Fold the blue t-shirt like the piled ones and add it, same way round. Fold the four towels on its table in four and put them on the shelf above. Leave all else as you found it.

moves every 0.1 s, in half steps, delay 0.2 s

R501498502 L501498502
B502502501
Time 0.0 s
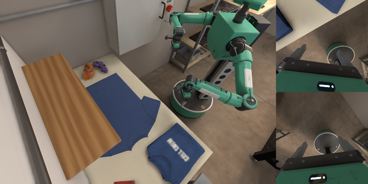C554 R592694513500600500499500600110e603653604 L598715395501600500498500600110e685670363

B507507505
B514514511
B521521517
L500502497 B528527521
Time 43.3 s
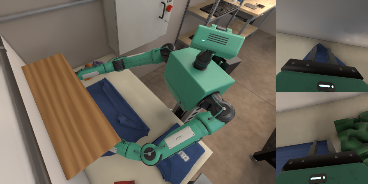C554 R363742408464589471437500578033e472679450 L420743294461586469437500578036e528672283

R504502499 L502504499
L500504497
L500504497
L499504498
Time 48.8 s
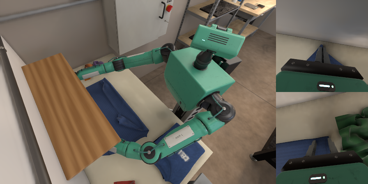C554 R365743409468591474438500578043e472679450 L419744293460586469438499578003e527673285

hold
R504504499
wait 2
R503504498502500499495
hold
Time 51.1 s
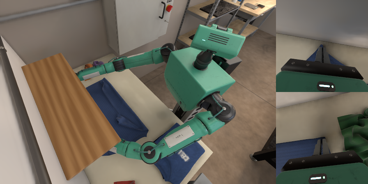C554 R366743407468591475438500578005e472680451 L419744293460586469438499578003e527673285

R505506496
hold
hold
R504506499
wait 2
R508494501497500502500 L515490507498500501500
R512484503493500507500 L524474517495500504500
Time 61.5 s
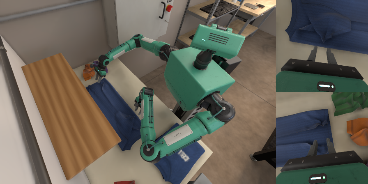C554 R420728446467591474437500578028e509669520 L512728368475595480438500578034e528676286

R533508518520502476500
R533510518520502476496
R534510517518500477500
R536514519518500477500
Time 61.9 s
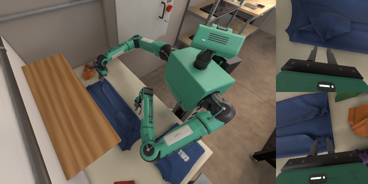C554 R426730450483598487438500578024e506670517 L512728368475595480438500578034e528676286

R538522525519500479500
R540532525519500479500
R525540514516500481500
R508542501511500485500
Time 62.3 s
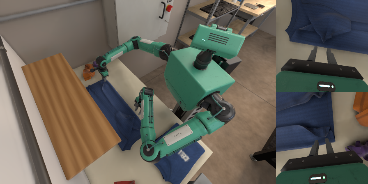C554 R434735455499600500438499578024e505672515 L512728368475595480438500578034e528676286

R490528490
R481510484
R478498479
R476496478
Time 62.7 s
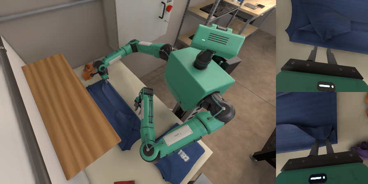C554 R433741454507600505438500578024e502677511 L512728368476595480438500578034e528676286

R478498479
R478498479
R478498479
R476498480
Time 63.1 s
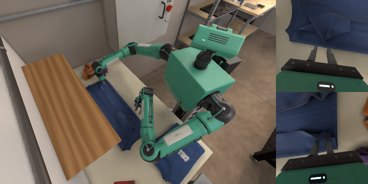C554 R427741449507600505438500578024e497681504 L512728368475595480438500578034e528676286

R476498480
R478498479
R478498479
R478498479501500502500e478502469
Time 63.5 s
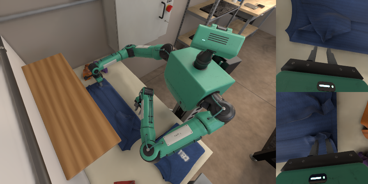C554 R421742445507600505438500578024e493683498 L512728368475595480438500578034e528676286

R478498479
R478494479500500503500
R478476479493500510500
R475456476486500518500
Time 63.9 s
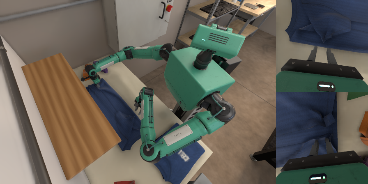C554 R417742441506600506438500578024e490683493 L512728368475595480438500578034e528676286

R473460473484500522500
R467476465484500522500
R460490458486500518500
R454496454489500515500
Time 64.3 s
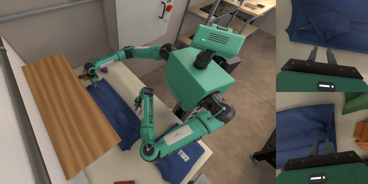C554 R411735436494600496438499578024e489682493 L512728368475595480438500578034e528676287

R453496455491500514500
R454496454489500513500
R456502456491500511500
R459510460491500511500
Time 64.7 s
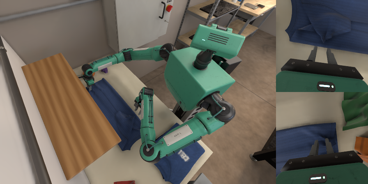C554 R399735425483597486438500578024e486685486 L512728368475595480438500578034e528676286

R476522473493500510500
R493530490496500508500
R512522506
R523508515
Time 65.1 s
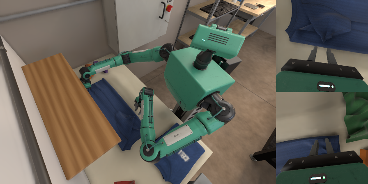C554 R393738419477595482438500578024e485687480 L512728368475595480438500578034e528676287

R528498519502500499500
R528498519
R527498520
R528500519502500499500e512492526
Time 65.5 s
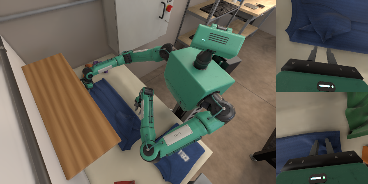C554 R397741423476595482438499578024e488689484 L512728368475595480438500578034e528676287

R528498519
R528498519500500497500
R528498519
R527498520502500499500
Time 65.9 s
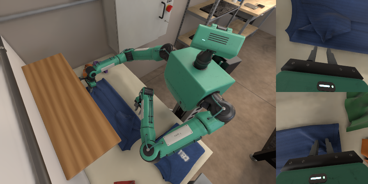C554 R404741428477596483438499578024e492687492 L512728368475595480438500578034e528676286

R527498520502500499500
R528498519
R528498519500500497500
R531496519502500496500
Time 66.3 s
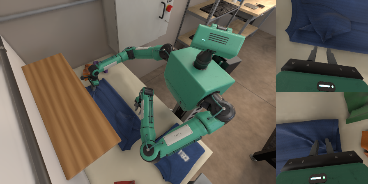C554 R409741432478596483438499578024e495686498 L512728368475595480438500578034e528676286

R542482521
R554466520
R561456516
R562454507
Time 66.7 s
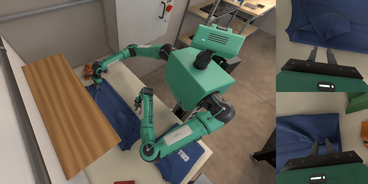C554 R416739436479597484438500578024e498683503 L512728368476595480438500578034e528676286

R562454500
R561452496
R559454489
R553456484
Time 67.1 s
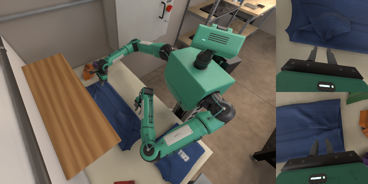C554 R430728437479597484438499578024e505674514 L512728368475595480438500578034e528676286

R535472487
hold
L502498499
hold
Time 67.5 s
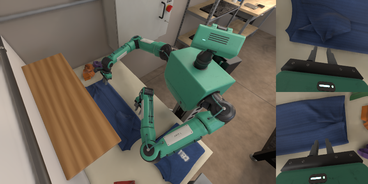C554 R437723435479597484438499578024e506671517 L512728368475595480438500578034e528676286

R505496494500498500505
R525496462500492500500
R543498430502486499505
R551498414503484498500
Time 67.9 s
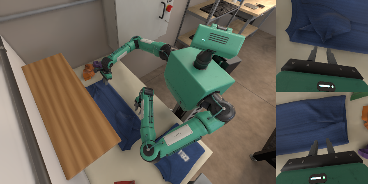C554 R439723432480597484436500577029e506672516 L512728368475595480438500578034e528676286

R552496411503484498504
R553498413502484499500
R553498413500482497504
R554498414502482496500
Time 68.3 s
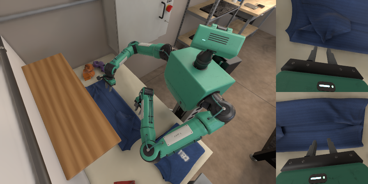C554 R450723414483597484427499569037e500682506 L512728368475595480438500578034e528676286

R550498419503484498500
R531498448
hold
hold
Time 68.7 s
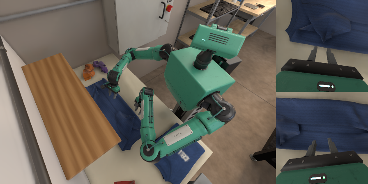C554 R459723399487598484420500561041e495688496 L512728368475595480438500578034e528676286

hold
hold
hold
hold
R502498499
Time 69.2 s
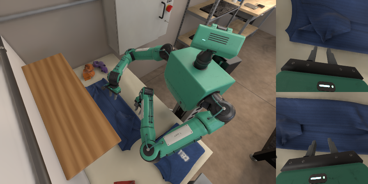C554 R459723398487598483420500561041e494689494 L512728368475595480438500578034e528676286

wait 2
B497497496
B488490485
B476481470
B466473457
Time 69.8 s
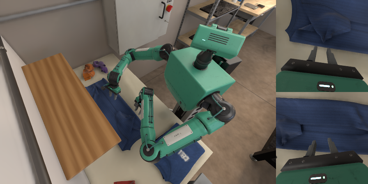C554 R459723400487598484421500561041e497689498 L512728370475595481438500579034e527676290

B459468449
B457467447
B461469451
B469475460
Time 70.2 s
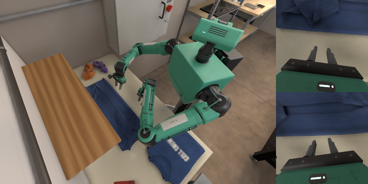C554 R470723431485598485428500570041e516689521 L519728395473595483447500585034e525676312

B480484474
hold
hold
hold
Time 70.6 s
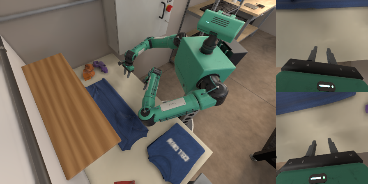C554 R485723462483598487437500578041e541689546 L529728421471595486458500591034e525676336

hold
hold
hold
hold
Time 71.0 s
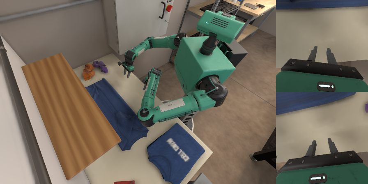C554 R484723461483598487437500578041e541689546 L528728420472595487458500591034e524676337

hold
hold
hold
R520498466 L486498461502498499500e495460459
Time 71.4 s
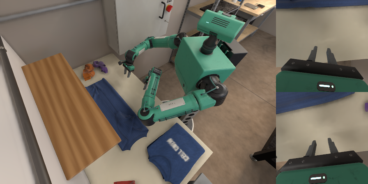C554 R484723461483598487437500578041e541689546 L528728420472595487458500591034e524676336

R535498433 L470498421502494499503e502448414
R541498414 L461496398503492498500e518458396
R541498414 L465498400502494496500
R541500414 L464496403500494497500
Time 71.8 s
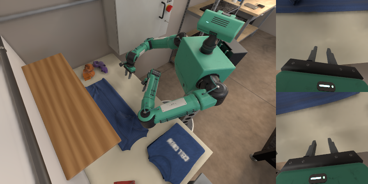C554 R488723453483598487437500578041e537694538 L524728409473595486455500590037e526668322

R540500415 L465498407500492497500
R540502412 L464498405502492496500e546478410
R542502411499500498500 L465498404503492498504e550474412
R541502406e465514421 L465498404502492499500e551474421
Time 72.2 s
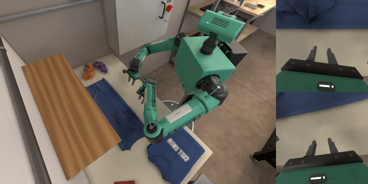C554 R496723437483598487437499578041e532700527 L517728391475596486452500587037e532665306

R540502405e458500422 L464498405500492497500e552478428
R538504406e455490421 L463498408500494497500e552480435
R539504408e459488419 L467498410500494497500e551482444
R537504407e471498412 L470498413502494499500e550482449
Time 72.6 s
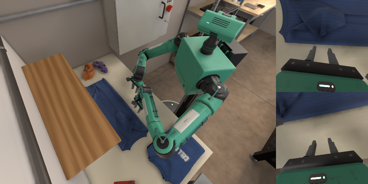C554 R505725414484598487437500578041e523703506 L508728368479597487446500584041e546659286

R537506407e487510406 L469502416
R537508407 L469504419500496500500
R534508407 L469504419499496498500
R533510405 L470506421500496497500
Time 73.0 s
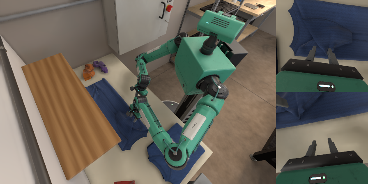C554 R513726394484598488437499578041e519704486 L501728349480597487443499582041e557656276

R531512403 L471508422502496499500
R531512403 L472510424500496500500
R529512407 L475510427500496500500e524490482
R529514407 L474510430
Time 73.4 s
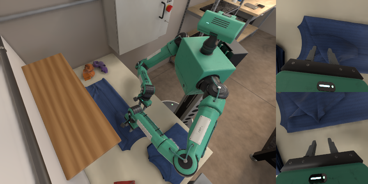C554 R519729373484598488437499578041e521705465 L494730331482598487441500580041e565655270

R527516407e518488416 L474510433500496500500
R527514407 L475512434
R524514414 L478512439500496500500
R516508447 L489506464
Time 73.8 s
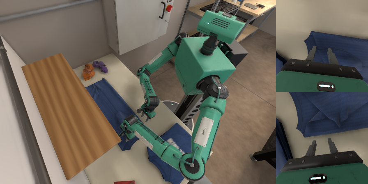C554 R525733352484598488437499578041e525703446 L489733316483598487438500579041e569653268

R507502483 L496498491
hold
L501496504
hold
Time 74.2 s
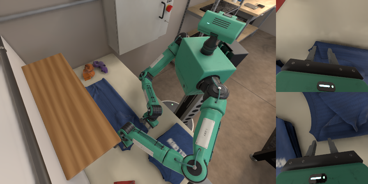C554 R528735342484598488437499578041e528702439 L486735309483598487437500578041e570654267

R501498502
R501498504
R502498506 L501496504
hold
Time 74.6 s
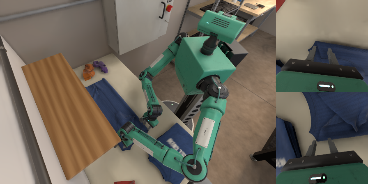C554 R528735342484598487437500578041e528703440 L486735309483598487437500578041e570654267

hold
hold
R499506498 L502508499
R498514497 L500516497
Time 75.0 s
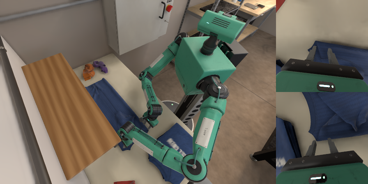C554 R528735343484598487437500578041e528703440 L486735309483598487437500578041e569654267

R496518495 L499520496
R495516496 L499520496500500497500
R495516496499502498500 L499520496
R498516497 L499518496
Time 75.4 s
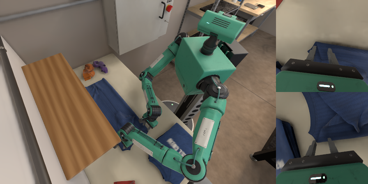C554 R527738342484598487437500578041e529703439 L486738308484598487437500578041e569656268

R499508498 L500510497
hold
hold
hold
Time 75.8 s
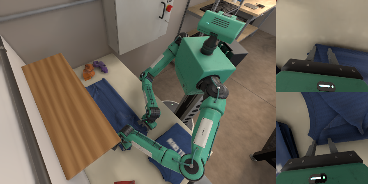C554 R526741341484598487438500578041e529704439 L485742307485598487437500578041e569657268

hold
hold
L501496504
hold
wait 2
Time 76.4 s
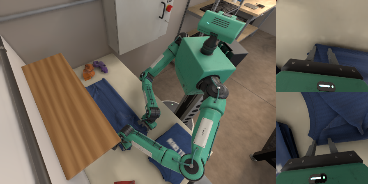C554 R526741341484598487438500578041e529704439 L485742308485598487437500578041e568657268

hold
R501502502 L501500502
R501504502 L500504500
R501504502 L500504500
R500504500 L501504502
R500504500 L501502502
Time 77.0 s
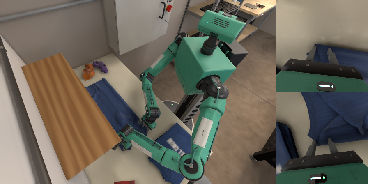C554 R526742341484598487438500578041e530704439 L485742307485598487437500578041e568657269

R501502502 L501502502
R501502502 L501504502
R501504502 L501504502
R501504502 L500504500
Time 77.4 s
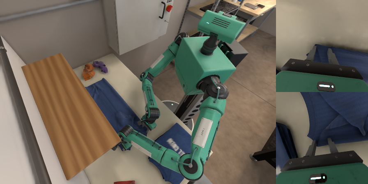C554 R526743341484598487438500578041e530704439 L485743307485598487437500578041e568658269

R501504502
hold
R501502502 L501502502
hold
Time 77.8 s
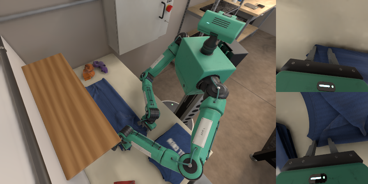C554 R526743340484598487438500578041e530704439 L485744307484598487438500578041e568658269

R501504502500500500493 L501502502500500500494
R500504503
R500504503500500500493 L501502502500500500494
R500504503 L500502503
